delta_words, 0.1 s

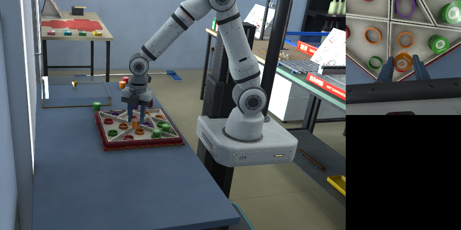R -89 613 1315, 0 100 0, 96 0 -27, 37. Base. Camera 1478, 4 40 91, 100 -9 0

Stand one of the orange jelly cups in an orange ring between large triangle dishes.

R right 12 down 4 away 20 tipaway 0 close 6 B500500500
